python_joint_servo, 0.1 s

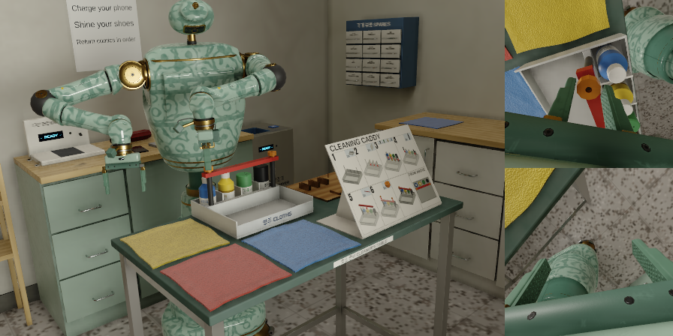R joints 13 81 -45 140 72 -87 103, 273 -333 114, 16 -4 -99, -29 -96 0, 110. L joints 91 -3 -99 78 119 -98 7, 423 -80 200, 0 2 -100, -97 25 0, 35. Torso joints 414. Base. Camera 1879 -486 610, -90 35 -27, 37 93 -5
right.servo_j([0.221, 1.406, -0.778, 2.441, 1.250, -1.520, 1.806])
right.gripper.move(0.110)
left.servo_j([1.592, -0.061, -1.729, 1.365, 2.072, -1.710, 0.126])
left.gripper.move(0.035)
torso.move(0.414)
base.move(0.000, 0.000, 0.000)

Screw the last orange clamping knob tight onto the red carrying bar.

right.servo_j([0.220, 1.407, -0.778, 2.441, 1.250, -1.518, 1.805])
left.servo_j([1.590, -0.063, -1.729, 1.360, 2.072, -1.711, 0.124])
left.gripper.move(0.029)
